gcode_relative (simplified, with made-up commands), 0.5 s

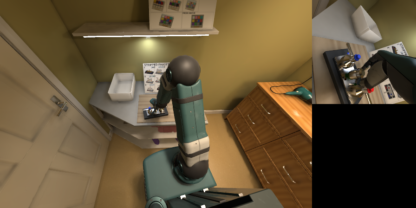R 535 49 105, 11 -22 -97, 92 39 1, 18, tips 15 24 124, 16 70 126, 7 43 74. Base. Head -12 52. Camera 14 157 821, 61 -13 -78, -21 -98 0

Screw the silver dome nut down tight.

G91 G1 X-1.3 Y2.2 Z0.0 A-10.8 B-4.7 C13.6 S17.6
